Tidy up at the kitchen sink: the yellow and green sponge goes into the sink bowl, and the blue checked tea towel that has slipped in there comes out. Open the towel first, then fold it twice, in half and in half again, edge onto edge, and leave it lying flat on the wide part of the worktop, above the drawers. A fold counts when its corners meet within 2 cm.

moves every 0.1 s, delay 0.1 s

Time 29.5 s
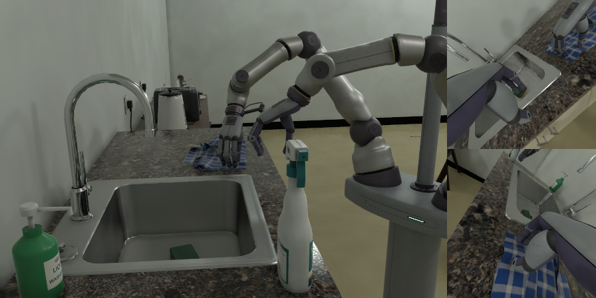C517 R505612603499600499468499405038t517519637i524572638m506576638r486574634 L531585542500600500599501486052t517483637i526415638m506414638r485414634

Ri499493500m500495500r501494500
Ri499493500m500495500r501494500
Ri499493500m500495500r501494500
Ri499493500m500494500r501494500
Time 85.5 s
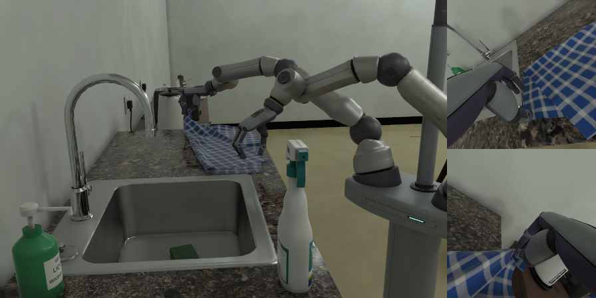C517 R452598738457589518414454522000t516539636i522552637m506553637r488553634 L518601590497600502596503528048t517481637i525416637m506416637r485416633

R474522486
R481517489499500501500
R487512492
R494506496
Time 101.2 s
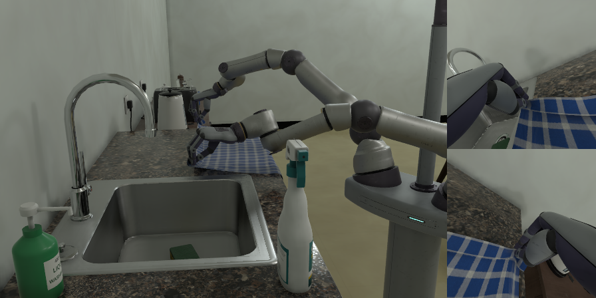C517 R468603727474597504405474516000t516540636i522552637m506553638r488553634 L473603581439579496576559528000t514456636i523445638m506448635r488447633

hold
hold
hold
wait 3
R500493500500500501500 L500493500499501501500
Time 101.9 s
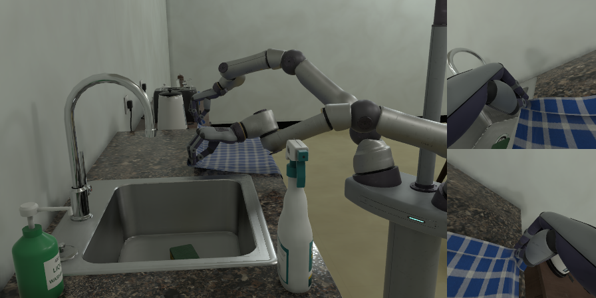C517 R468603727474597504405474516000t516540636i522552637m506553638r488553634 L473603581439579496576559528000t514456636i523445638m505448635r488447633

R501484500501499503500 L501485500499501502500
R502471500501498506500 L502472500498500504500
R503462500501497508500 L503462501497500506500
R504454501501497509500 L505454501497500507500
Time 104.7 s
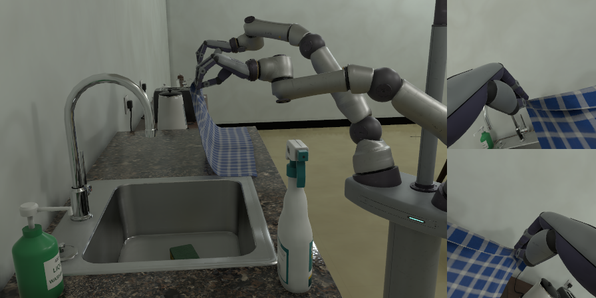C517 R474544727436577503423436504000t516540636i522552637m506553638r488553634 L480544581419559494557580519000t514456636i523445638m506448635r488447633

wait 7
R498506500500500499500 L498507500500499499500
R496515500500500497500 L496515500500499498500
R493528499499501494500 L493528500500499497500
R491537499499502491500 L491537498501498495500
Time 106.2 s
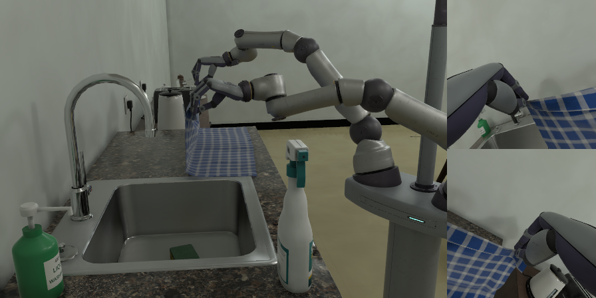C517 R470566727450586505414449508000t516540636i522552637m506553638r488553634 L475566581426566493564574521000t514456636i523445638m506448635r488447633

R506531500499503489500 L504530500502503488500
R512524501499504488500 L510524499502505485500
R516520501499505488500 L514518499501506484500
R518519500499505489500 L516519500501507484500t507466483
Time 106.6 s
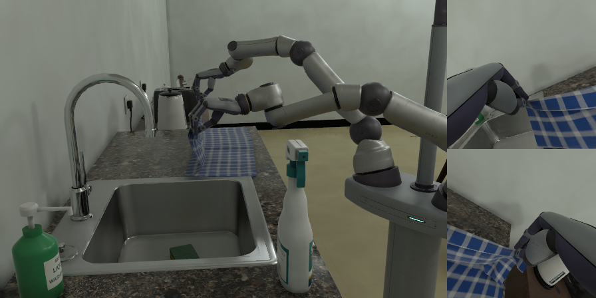C517 R472580727465594505407465513000t516540636i522552637m506553638r488553634 L477580580439579497577561520000t514456636i523445638m506448635r488447633

R521518501498505489500 L519518501500508485500
R524518501498504489500 L521517500499510486500
R526518502498504489500 L524517500498511487500
R528517502498504489500 L525517499497511487500
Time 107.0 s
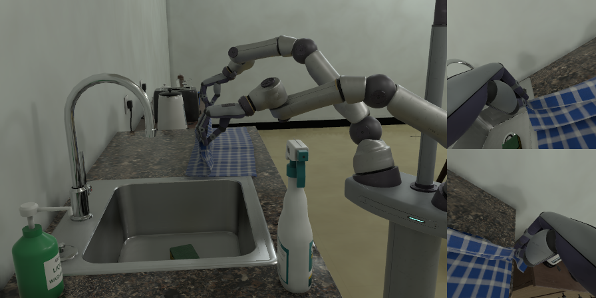C517 R483590728483598503404482521000t516540636i522552637m506553638r488553634 L486589581459591505591540507000t514455635i523445638m505447635r488447633

R526517502498503490500 L524516499497511488500
R524515501498503491500 L522515500498510488500
R518510501498503493500 L517511501498507491500
R511507501499502495500 L511508502499505494500
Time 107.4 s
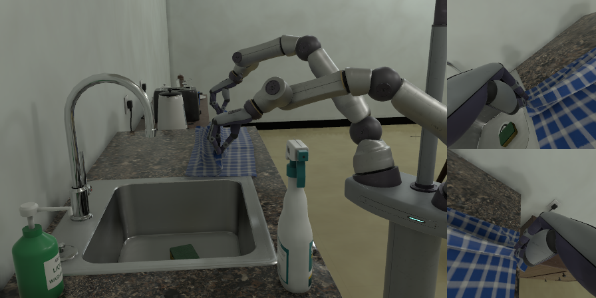C517 R494596728495600501404495526000t516540636i522553637m506553638r488553634 L495595580474596506596526494000t514455635i523445638m505447636r488447633

R505504500 L506504500499503497500
R502501500500500499500
hold
hold
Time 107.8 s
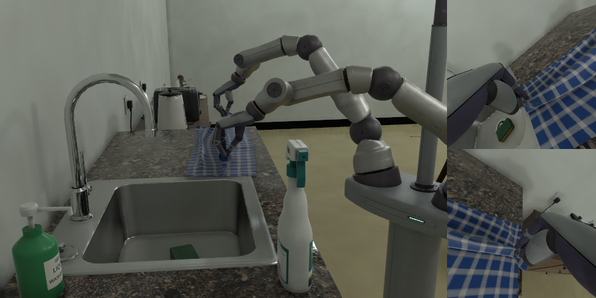C517 R497598728500600500404500528000t516540636i523553637m506553638r488553634 L499597581479598506597521488000t514455635i523445638m506447636r488447633

Ri498478489
hold
hold
Rt505535484
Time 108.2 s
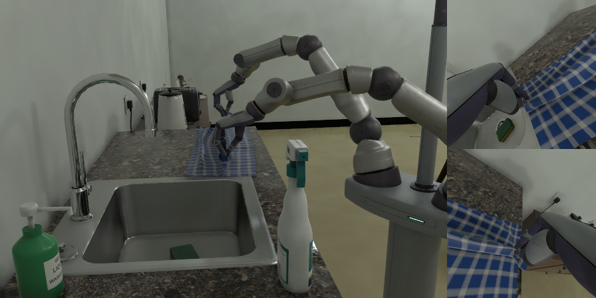C517 R497598728500600500404500528000t516540636i522552637m506553638r488553634 L499597581480598506597521488000t514454635i523445638m505447636r488447633

hold
R502502500m500487493 L502501500500500499500
R506503500t505535483 L505503500500501498500
R513506500 L511506500499502497500
R520509500500499500500 L516509499499503495500
R525512501500499501500 L520511499498504493500
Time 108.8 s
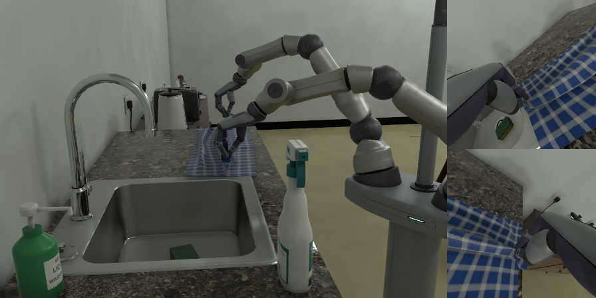C517 R500599728500600500404500528000t516541636i523553637m506553638r488553634 L501599581482598505597518487000t514454635i523445638m505447636r488447633

R528514501500499501500 L522513499498504492500
R526513501 L522513499498503493500
R523513501 L519514499499503494500
R518514501500500500500 L515514499499503495500
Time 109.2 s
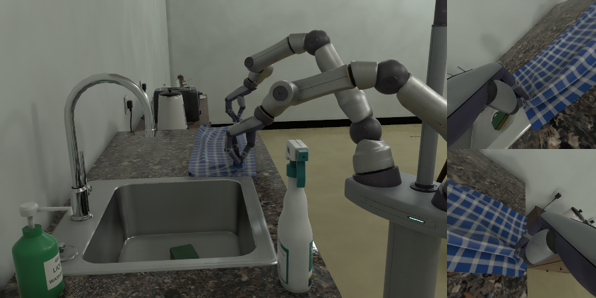C517 R511605728498600500404498526000t516541636i523553637m505553638r488553634 L510604580492600503598508481000t514454635i523445638m506447636r488447633

R512513500 L511512499500502497500
R508510500 L508510499500501498500
R505507500 L505507499
R503504500 L503504500500500499500
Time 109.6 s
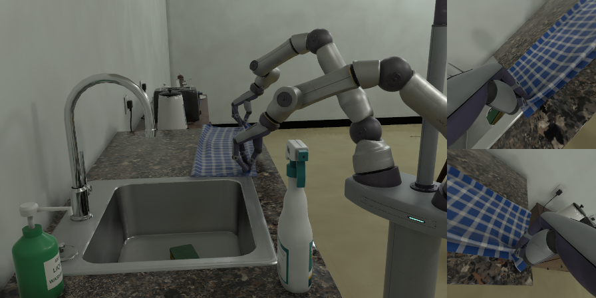C517 R517610729498600501404498526000t516541636i523553637m505553638r488553634 L516609580497600503597503478000t514454635i523445638m506447636r488447633

hold
L500501500
R500500500
Rt505535484 Lt507468484
Rt504529488i499485493m500492495r500504501 Lt506474489i499518492m500502498r500496501
Rt502508497i500504500m500511500r499516502 Lt504496497i500499498m500492500r499484502
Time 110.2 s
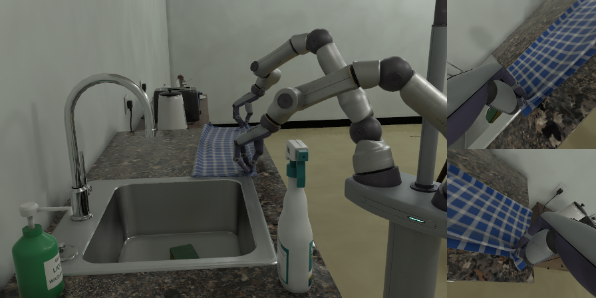C517 R518611729498600500404498526000t516541636i523553637m506553638r488553634 L516610580498600503597503478000t514454635i523445638m505446636r488447633

Rt501483501i503528502m500530502r498527502 Lt503522502i502475501m500472502r498473502
Rt501474501i503528501m500530501r498525500 Lt503529502i502474500r498475500
Rt500473501i502522499m500517498r499515498 Lt502531502i502478499m500479502
Rt500487500i501512498m500508498r499509498 Lt500515500i501487498m500484499r499491498
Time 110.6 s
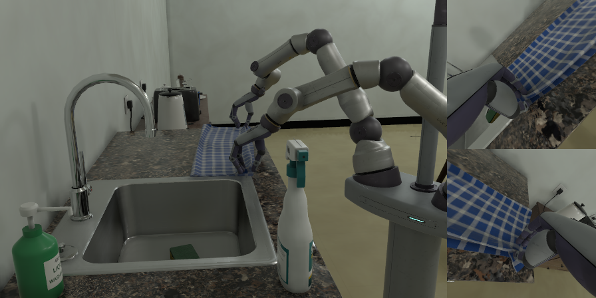C517 R518611729498600500404498526032t517529637i525575640m505579640r486578636 L516611580498600503597503478029t516470637i525424639m505424638r486422636

Rt500496500i501506499 Lt500505500i501495499m500493500r499495499
Ri500503500 Lm500498500
Lt500499500
Lr500499500
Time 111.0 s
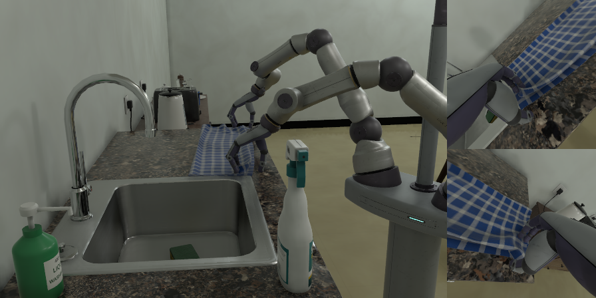C517 R518611729498600500404498526054t517516637i526587638m505587638r485587634 L516611580498600503597503478055t517484637i526413638m505412638r485413634

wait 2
R500496500 L500496500
R500492501500499501500 L500492500
R499485502500498501500 L499485499
R498479503500497500500 L498479498500499500500
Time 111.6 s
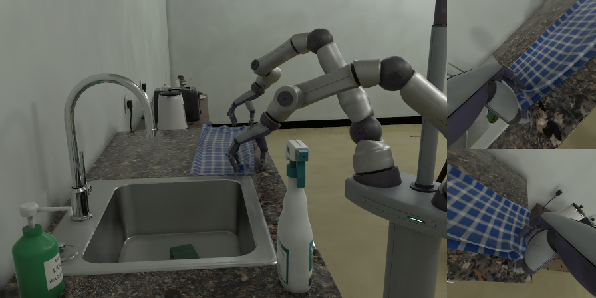C517 R518609729498600500403498525054t517516637i526587638m506587638r485587634 L516608580498600503597503478054t517484637i526413638m506413638r485413634

R495475506500493499500 L496475495499498501500
R492475510500488499500 L494474493499497501500
R490476513500485499500 L492476491499496501500
R490477513500485499500 L492478491499495502500
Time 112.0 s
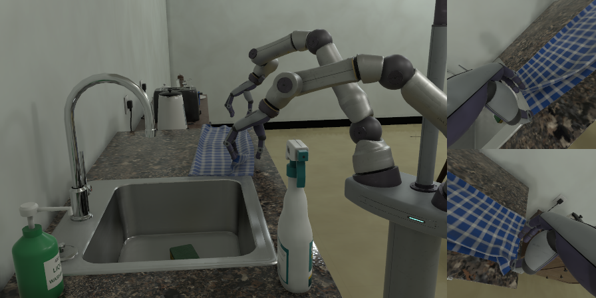C517 R515597733499600501400499509054t517516637i526587638m505587638r485587634 L514596577497600502598504482054t517484637i526413638m506413638r485413634

R492483510499488499500 L493484493499496502500
R495490507499492500500 L495489495499498501500
R497496504500496500500 L498495498
L500498499500499500500
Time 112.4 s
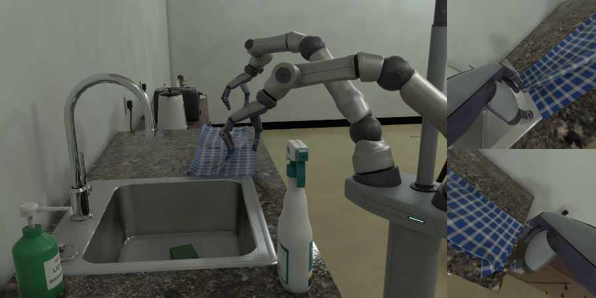C517 R512592736500600500400500496054t517516637i526587638m505587638r485587634 L512591575495600501599505486054t517484637i526413638m506413638r485413634

L500500500
Li500501501
hold
hold
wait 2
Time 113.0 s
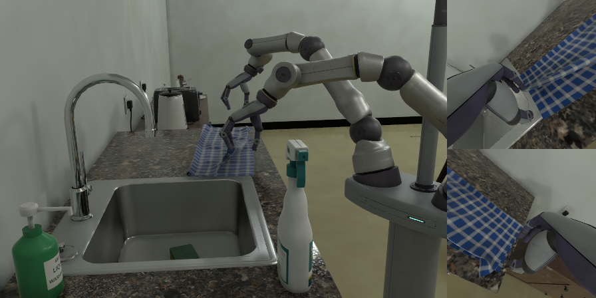C517 R512592736500600500400500496054t517516637i526587638m505587638r485587634 L512591575495600501599505487054t517484637i526414639m505413638r485413634

R501504500t500504500i500497500m500497500r500497500 L500501501
R501509500t500506500i500495500m500495500r500495500 L501502502i500500499
R501516500501498501500i500495500m500495500r500495500 L501503504
R502523500502497502500i500498500m500499500r500496500 L502503504
R502525500t501514498i499492499m500496499r500498500 L502502504
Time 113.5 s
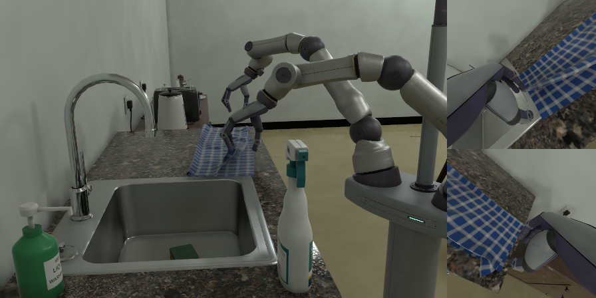C517 R512595736499600501400499495045t517520637i525582638m506582638r485583634 L512592576495600501599505487054t517484637i526414638m506413638r485413634

R502524500501498501500t500501500i500498500m500499500 L501501502
R501519500501498501500t500511498i499492499m500495499
R501512500501499501500t499495501i500502500m500500501
Rm500501500
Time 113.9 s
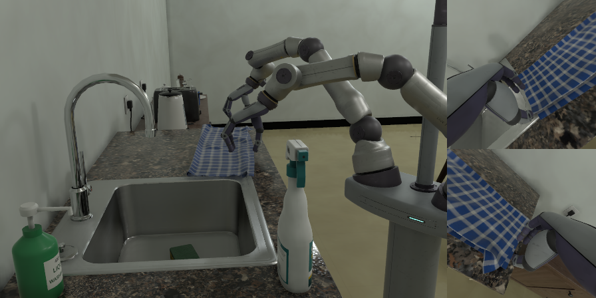C517 R513605736497600503400498492034t517527636i525577638m506580638r486581634 L513593577495600501599505486054t517484637i526414638m506413638r485413634

R500501500 L500500501
Rt500497500
hold
L500501500t500497500i500502500m500503500r500503500
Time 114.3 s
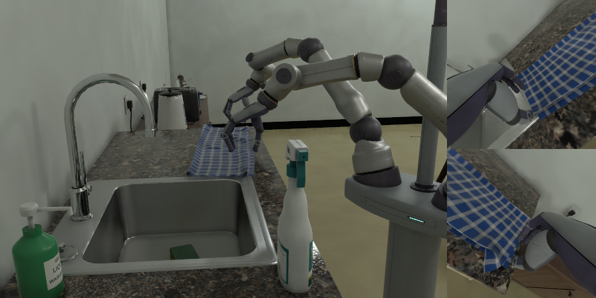C517 R513607736497600503400497492040t516523637i525580638m506580638r486581634 L513593577495600501599505487054t517484637i526414638m506413638r485413634

R500501500 L499505502t500495500i500504500m500505500r500505500
R500502499 L499510505t500495500i500504500r500505500
R500503499 L498518509501499499500t500496500i500504500m500504500r500504500
R500502499 L496524512501498499500t500492499i500504500
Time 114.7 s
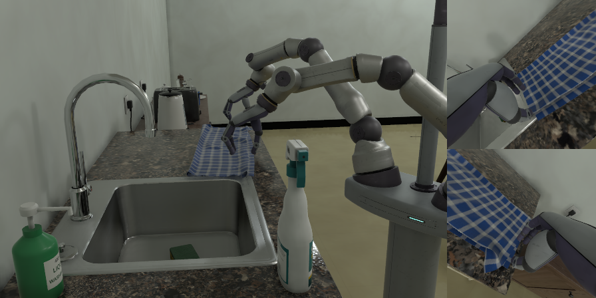C517 R513607736497600503400497492041t516523637i525580638m506580638r486581634 L512597579495600502599505487044t517479637i525418638m506418638r485418634

R500503500 L496527513501498498500t500499500i500501500
R500504500 L497524512t500493499i500504500m500503500
R500506500 L498520507501499499500t500502500i500500501m500501500
R500508500 L499516504i500499500
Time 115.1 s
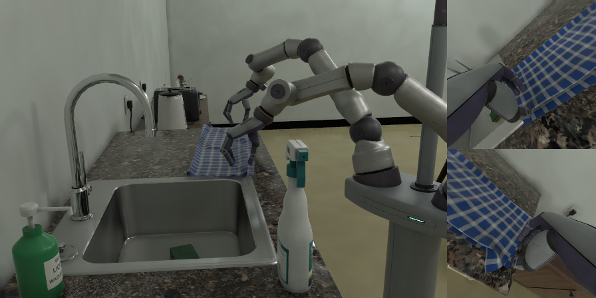C517 R513609736497600503400497492041t516523637i525580638m506580638r486581634 L511607584497600503599503489035t517473636i525422638m505421638r486419634

R500509500 L499514501m500499500
R500509500 L500512500
R500507500 L500509500
R500505500 L500506500
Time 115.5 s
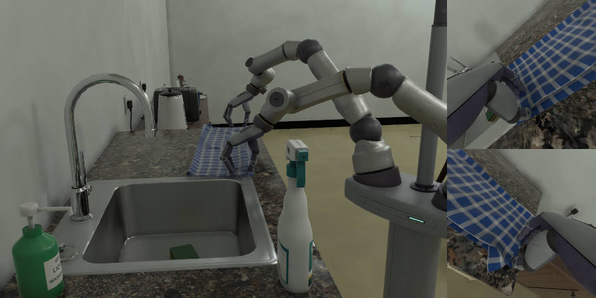C517 R513612736497600503400497492041t516523637i525580638m506580638r486581634 L511612584498600503599503490040t517477636i525420638m506420637r486419634

L500505500
hold
Lm500498501
Ri500501500 Lr500499500
Ri501509500m500509500r499509500
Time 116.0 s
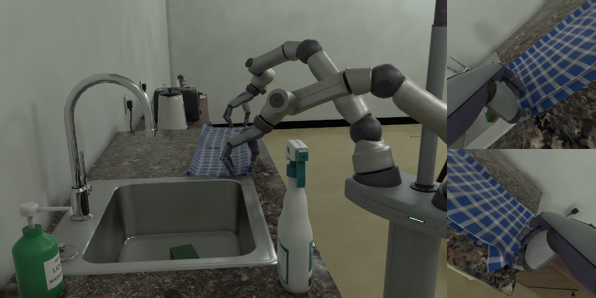C517 R513613736497600503400498492040t517523637i525580638m506580638r486581634 L510612584497600503599504490040t517477636i525420638m506421637r486420634

Ri501516501m500515502r499516501 Lt500501501m500497502
Ri501513501m500516502r499516501
Ri501508501m500516501r499516500 Lr500498500
Ri501506500m500514499r499514499 Lm500497501
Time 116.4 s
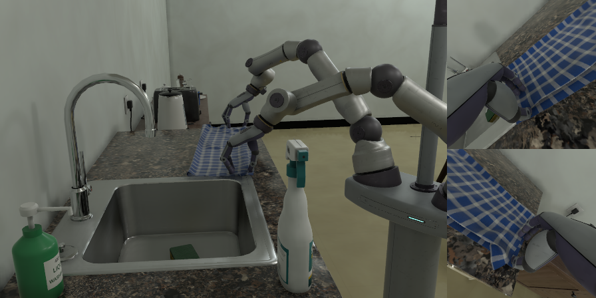C517 R513613736497600503400498492056t517523636i526594639m505598640r484599635 L510612584497600503599504489040t516477637i525420638m506421638r486419633

Ri501506500m500513498r499512499
Ri501506500 Lt500501500r500500501
Ri500505500r500504500 Lm500497501
Ri500504500
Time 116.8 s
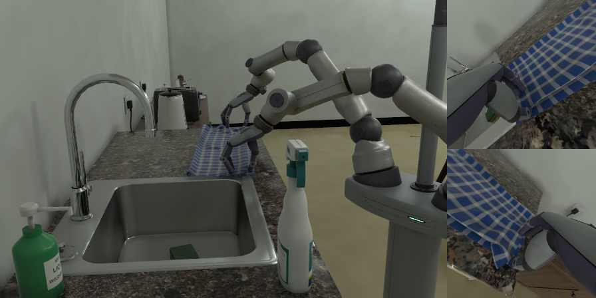C517 R513613736497600503400498492066t517523636i527600639m505611638r483611634 L510612584497600503599504489041t516477637i525420638m505420638r486419634

Ri500504500
Ri500504500 Lm500497501
Ri500504500
Ri500505499
Ri501505499 Lm500497501
Ri500505499 Lt500501499
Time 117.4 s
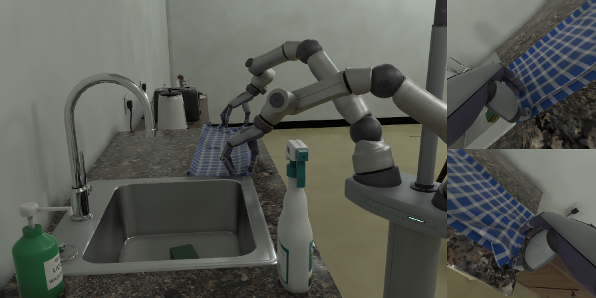C517 R513613736497600503400498492070t517523636i528607639m506611638r483612634 L510612584497600503599504489041t516477637i525420638m505420638r486419634

Li501490500m500490500r499489500
Li501486500m500489500r499488500
Lt500501500i501487500m500488500r499488500
Lm500490500r499492500
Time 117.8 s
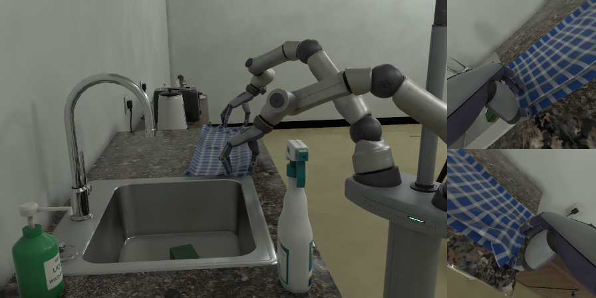C517 R513613736497600503400498492072t517523636i528611638m506611638r483612634 L510613584497600503599504489051t517477636i526407638m506411637r485409634

hold
hold
hold
hold
hold
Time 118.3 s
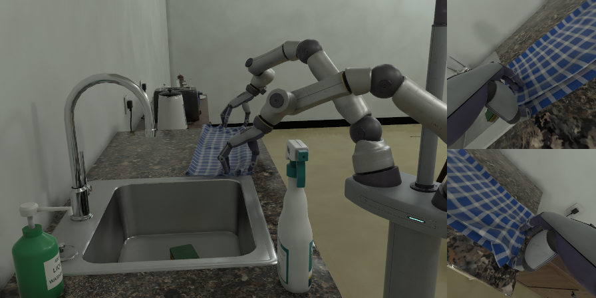C517 R513613736497600503400498492072t517523636i528611638m506611638r483612634 L511613584497600503599503490055t517477636i527405638m506405637r484404634

hold
R500499500 L500502500
R500494499
R501487498500501501500 L500500499
R503483496499503500500 L501499498
R508486491498508500500 L501499497
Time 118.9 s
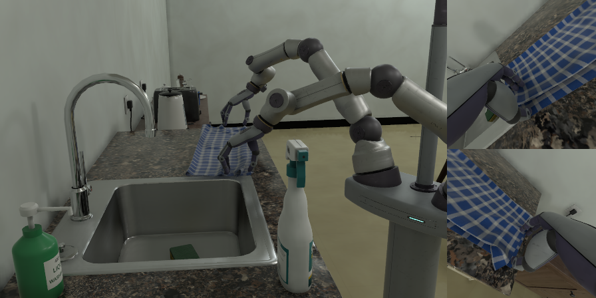C517 R513609735497600503400497493072t516523637i528611638m505611638r483612634 L511612584498600503599503490056t516477636i527405638m506405637r484404634

R511491487498512500500 L500499497
R510494487498511500500 L500499497
R507497491499508500500 L500500498
L500500499
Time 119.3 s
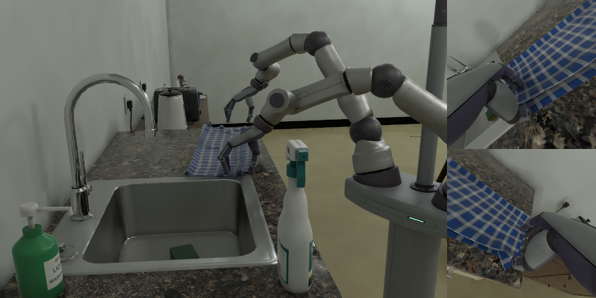C517 R518605730497600501400497509072t516523637i528611638m506611638r483612634 L511612583498600503599503489057t517478636i527405638m505404637r484404634

R501499499
hold
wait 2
R501501499t500497500i500497500m500497500r500498500 L500499500
R501501499500499501500t500503500i499491500m500491500r501492500
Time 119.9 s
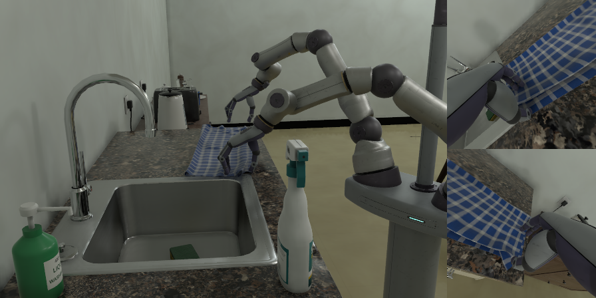C517 R518605730497600501401497510072t516523637i528611638m506611638r483612634 L511612583497600503599503490057t517478636i527405638m505404637r484404634

R502501498500498502500t500506500i499488500m500487500r501489500 L500498500
R503502498500498503500i499488500m500488500r501489500 L500497500
R504503497500498503500t500499500i499488500m500488500r501489500 L499497500
R503503498500498503500t500499500i499488500m500488500r501489500 L499497500
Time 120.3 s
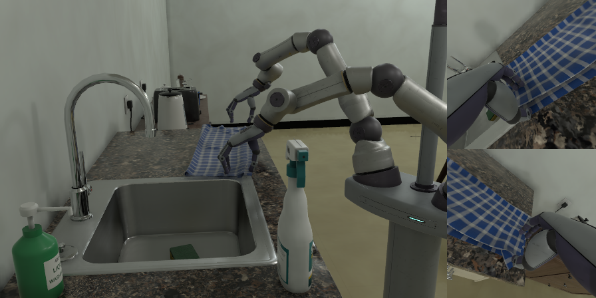C517 R519606729494600501400494507053t517527637i527597638m506597638r484600634 L511611583497600503599503490057t517478636i527405638m505404637r484404634

R502504499500498502500i499489500m500488500r501489500 L498499501
R501505499i499488500m500488500r501489500 L497499501
R500506499i499488500m500488500r501488500 L497501501
R500507500t500501500i499494500m500495500r501488500 L497500501
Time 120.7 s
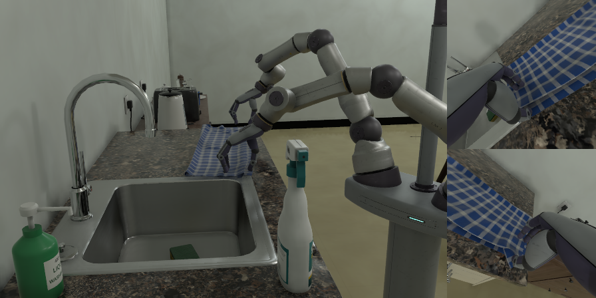C517 R520607728491600501401491505041t517526637i525584638m505584638r485587634 L510611583498600503599503490057t517478636i527405638m505404637r484404634

R500509500t500502500i500495500m500495500r501494499
R500509500t500501500m500499500r500496499 L500501500
R500508500t501512497i499491498m500495499r500498500
R500506500t500501500i500498500m500499500
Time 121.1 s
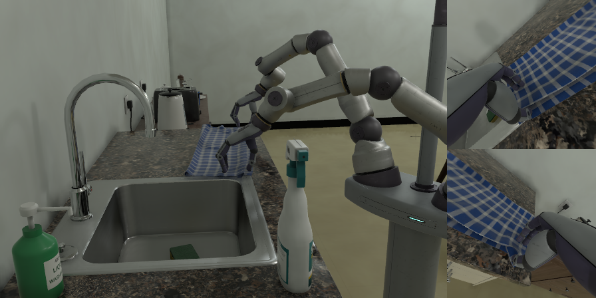C517 R519611728491600501400491505031t517528637i525575638m505576638r486576633 L509611583498600503599503490057t517478636i527405638m506404637r484404634

Rt501510498i500494498m500496499
Rt499495502i500504501m500501501
Rt499495501
hold
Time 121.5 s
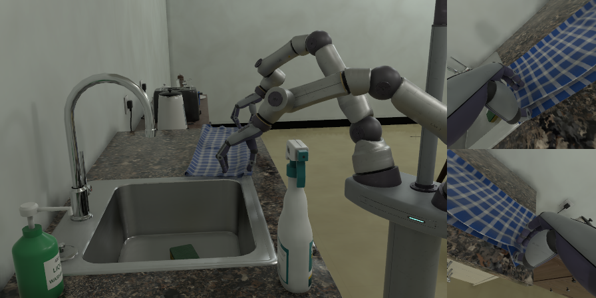C517 R519612728492600501400492505021t517534636i524570637m505573637r486575634 L509611583498600503599503490057t517478636i527405638m505404637r484404634

hold
Rt500497501
hold
Li500503500m500503500r500502500
Rt500498500 Lt500497500i499509500m500508500r501508500
L501500500t500498500i499513500m500512500r501511500
